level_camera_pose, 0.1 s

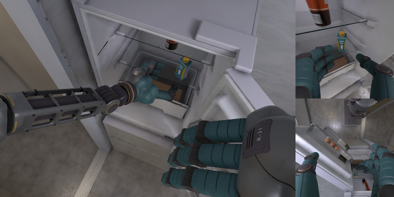R 181 361 28, 0 100 0, -93 0 37, 202, tips 0 -119 232, 37 116 235, 0 116 235, -37 116 235. L 123 743 504, 67 46 58, 66 -2 -75, 87, tips 0 59 232, 37 -56 235, 0 -56 235, -37 -56 235. Camera 2126, 5 88 47, 100 -6 0
R545590257500600500407500537202t500500500i500500500m500500500r500500500 L531686376567546558566498425087t500500500i500500500m500500500r500500500

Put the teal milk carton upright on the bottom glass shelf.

L531688381575529560563498422088t500501500i500499500
